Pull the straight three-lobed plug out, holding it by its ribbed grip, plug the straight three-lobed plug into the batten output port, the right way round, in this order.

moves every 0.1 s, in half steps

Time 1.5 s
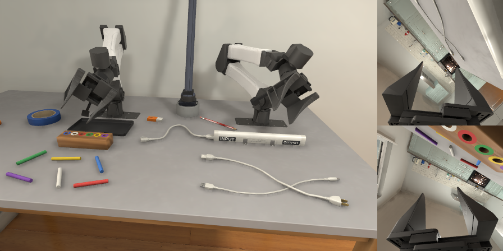C525 R420568406494521402578562508075 L572570413486541410576563517075

hold
L496500501503504497500
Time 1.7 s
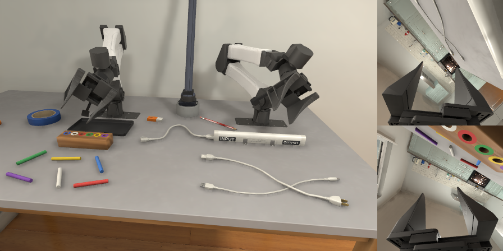C525 R420568406494521402578562508075 L572570413485541410576563516075

L488500501509510494500
L478500502516518490500
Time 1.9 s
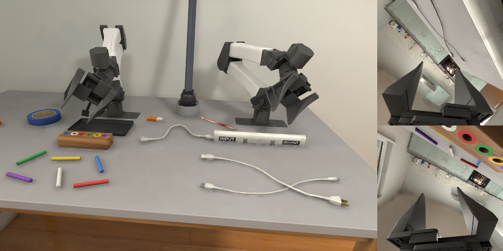C525 R420568406494521402578562508075 L570571414482545413578561515075

L467498500519526485500
L459498502523532477500
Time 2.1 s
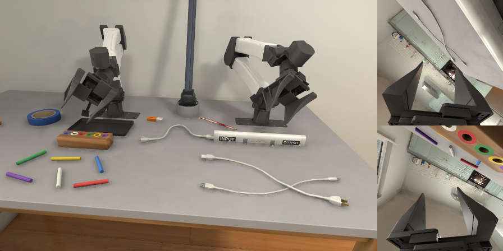C525 R420568406494521402578562508075 L567571414476552418582555511075

L452500506527540470500
L451500509528544466500
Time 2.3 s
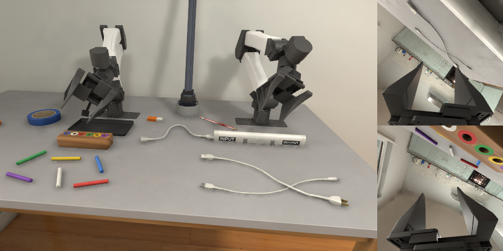C525 R420568406494521402578562508075 L561571415470563428589546503075

L453502508525544462500
L455502510521546461500
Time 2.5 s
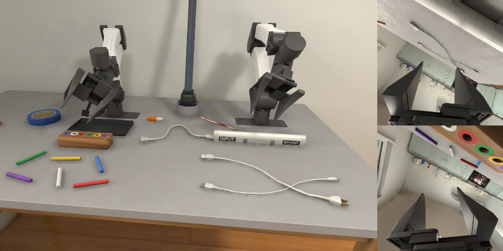C525 R420568406494521402578562508075 L556571416468572438593535492075

L455502512519546462500
L456502513517548461500
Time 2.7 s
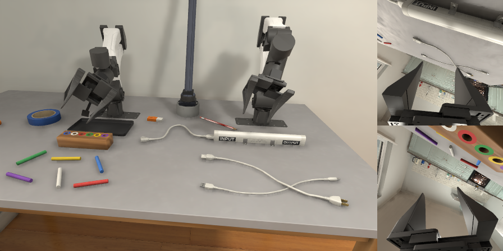C525 R420568406494521402578562508075 L552572417468580449595524478075

L458500513515548461500
L458500513513550462500
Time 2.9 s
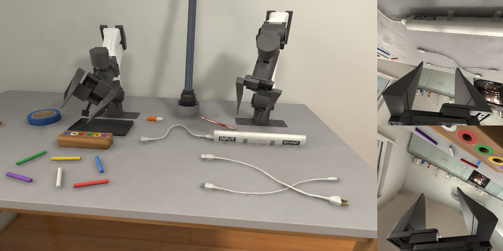C525 R420568406494521402578562508075 L548572419471586458592513463075

L455502512511552462500
L458506513509552463500
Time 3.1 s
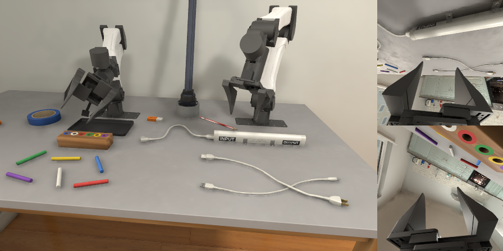C525 R420568406494521402578562508075 L543573420476591466585503447075

L458506513507552465500
L456508515508552467500
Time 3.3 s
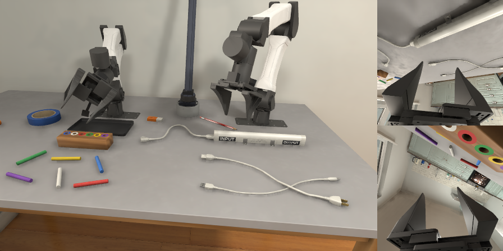C525 R420568406494521402578562508075 L539574422481594473574495433075

L455510516508554467500
L455514516510556466500
